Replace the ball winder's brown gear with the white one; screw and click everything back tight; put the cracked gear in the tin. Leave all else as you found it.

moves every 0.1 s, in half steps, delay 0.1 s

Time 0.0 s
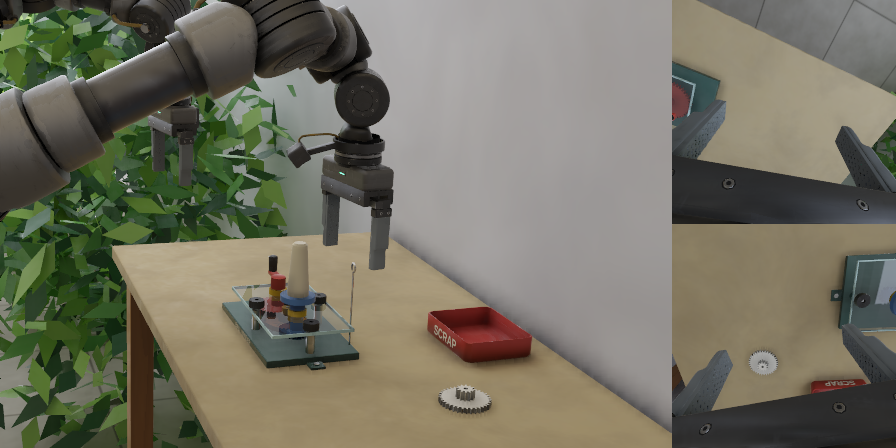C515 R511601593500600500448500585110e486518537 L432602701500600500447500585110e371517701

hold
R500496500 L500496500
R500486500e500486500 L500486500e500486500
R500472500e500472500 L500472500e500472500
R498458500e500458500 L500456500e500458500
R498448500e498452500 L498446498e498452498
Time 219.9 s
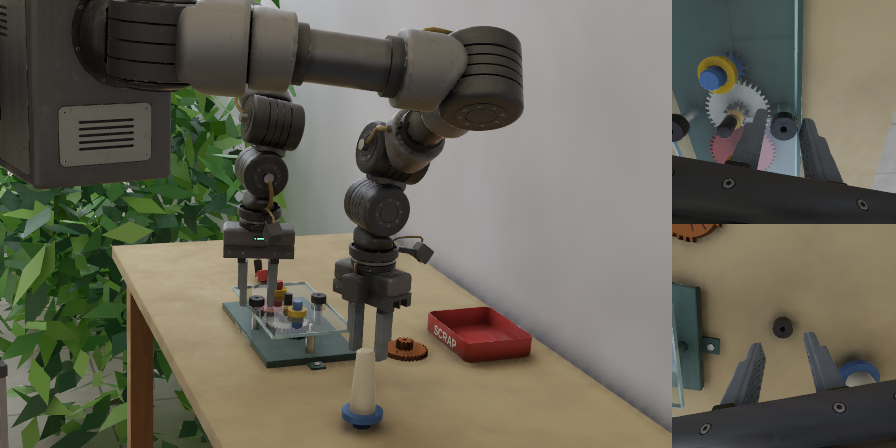C515 R519640602500600500570500429040e545534560 L475640648499600500405500468033e459540698

L500500502500368498500
L498500500500368500500e491522509
L500500500500368500500
L500500498502368500500e500504498
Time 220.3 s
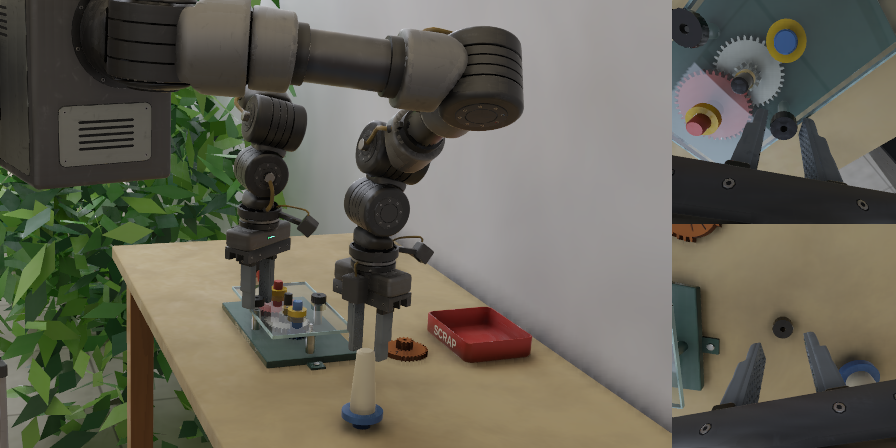C515 R519640602500600500570500429040e545534560 L475640649500600500465500406033e457545700

L500500500502368500500e500502500
L500498500502370500500e505492497
L498500500500370500500e502494498
L500498500500370498500
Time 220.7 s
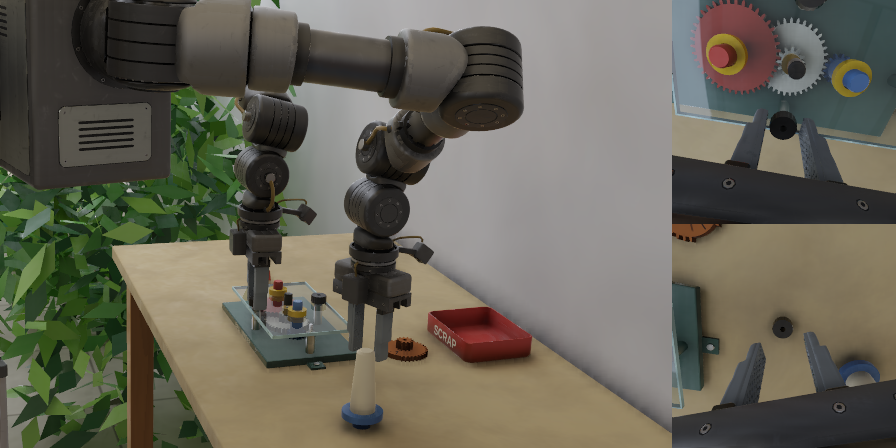C515 R519640602500600500570500429040e545535560 L475640648500600500551501414033e457544699

L500500500500368498500e500498500
L498500500500370500500
L500498500500370500500e503498496
L500500500500368500500e503498496
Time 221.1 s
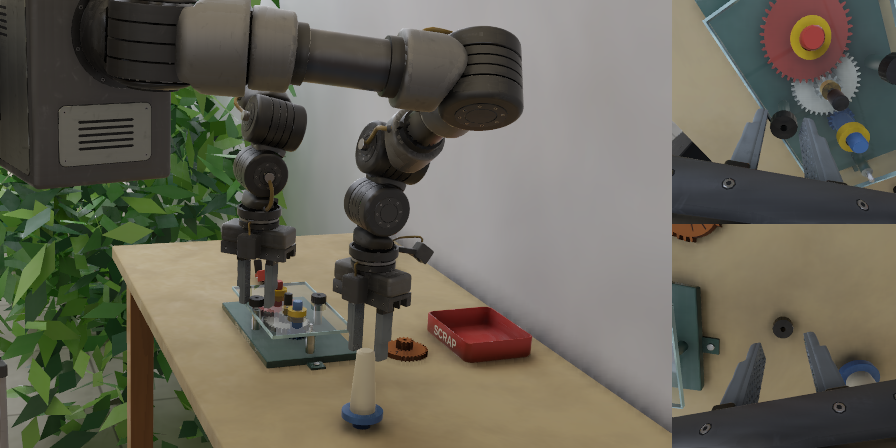C515 R519640602500600500570500429040e545534560 L475640648500600500597500475033e457544700

L500500500500370500500
L498500500500368500500e500500500
L498500500500370500500e500500500
L500498500500370500500
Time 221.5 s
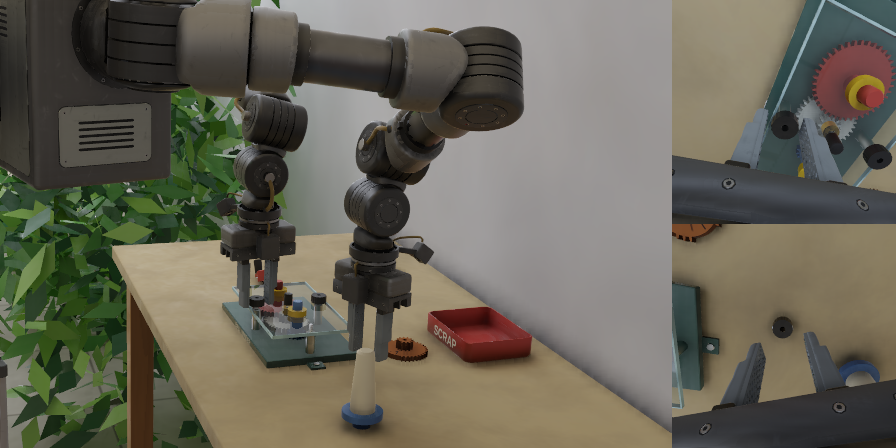C515 R519640602500600500570500429040e545534560 L475640648500600500573500569033e457544700

L500500500500370500500e500502498
L500500500500376500467e502496498
L500500500500420500500
L500500500500464500500
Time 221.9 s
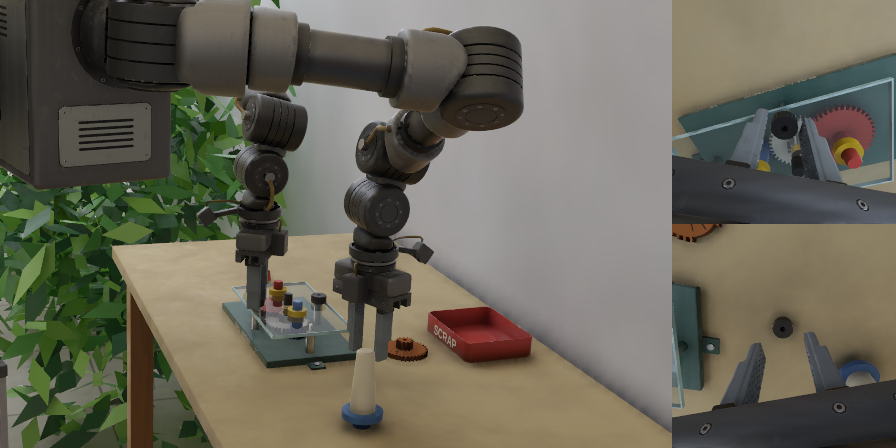C515 R519640602500600500570500429040e545535560 L475640648500600500505500600033e457545700

hold
L500500498500508500500
L500500498500550500500
L500500498500596500500
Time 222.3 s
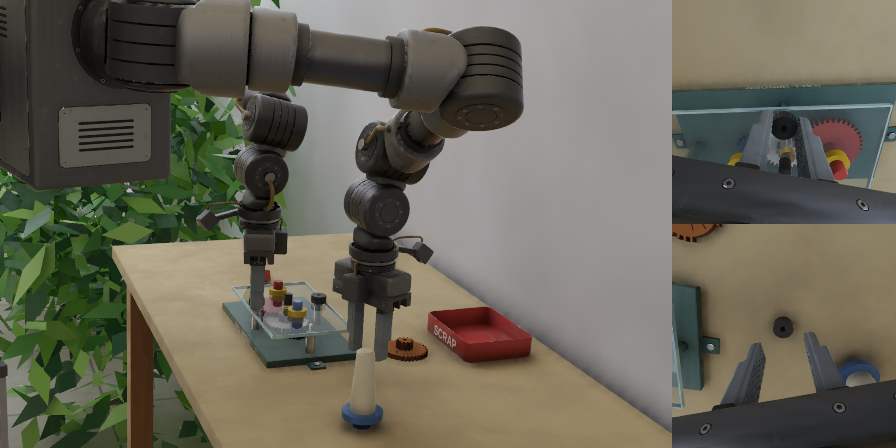C515 R519640602500600500570500429040e545535560 L475640649500600500494500600023e457545700

L500500498500624500500e512472490
L500500498500630500500
L500500498500632502500
L500500498500630502500e512470488
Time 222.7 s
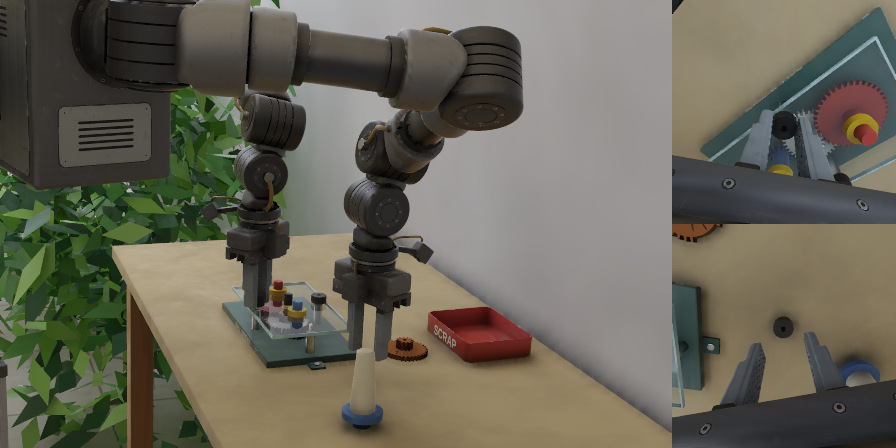C515 R519640602500600500570500429040e545535560 L475640649500600501569499572023e459540698

L500500498500630502500
R500500500 L500500498500632502500
L498500498500632502500e510472487
L498500498500632502500
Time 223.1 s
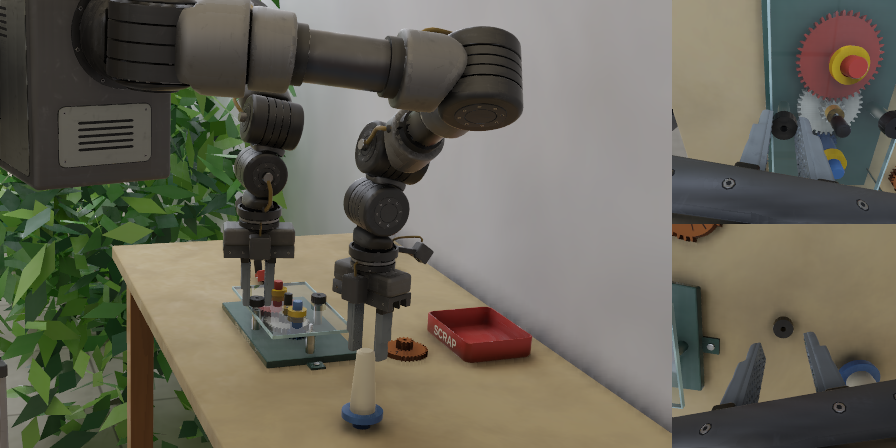C515 R519640602500600500570500429040e545535560 L475640649500600501600500503023e461536696

L498500498500632502500e505486493
L498500498500630502500
L498500498500630502500e500500500
L498500500500630502500
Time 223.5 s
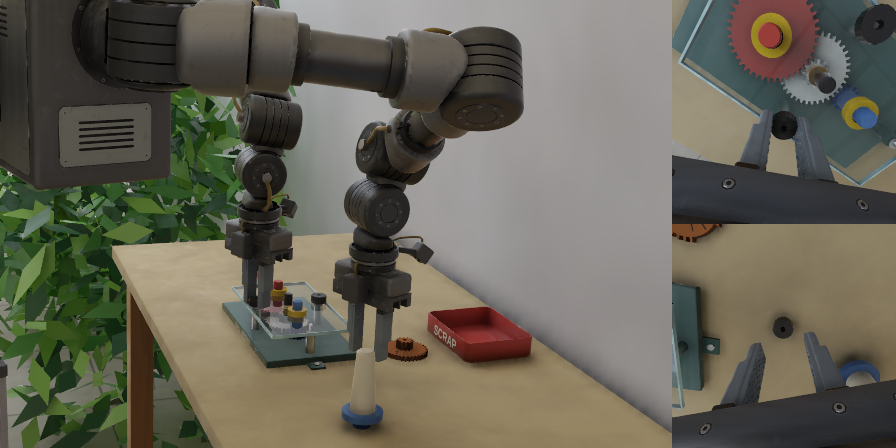C515 R519640602500600500570500429040e545535560 L475640649501600500556500417023e462532694

L498500500500632502500e500502500
L498500500502632502500e500504500
L498500500502630502500e500504500
L498500500500628502500e500502498
